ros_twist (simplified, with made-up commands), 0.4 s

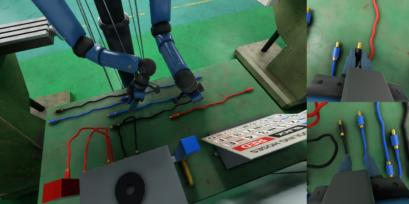R 376 -25 65, 19 -49 -85, -98 -1 -22, 36. L 427 321 48, -1 50 -87, 100 2 0, 15. Base. Camera 727 11 667, -49 11 -87, 28 96 -4

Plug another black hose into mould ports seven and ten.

right_twist: {linear: {x: 0.091, y: 0.056, z: -0.010}, angular: {x: -0.01, y: 0.39, z: 0.02}}
right_gripper: {position: 0.036}
left_twist: {linear: {x: 0.005, y: 0.212, z: 0.026}, angular: {x: 0.01, y: 0.01, z: 0.02}}
left_gripper: {position: 0.000}
cmd_vel: {linear: {x: 0.000, y: 0.000}, angular: {z: 0.000}}
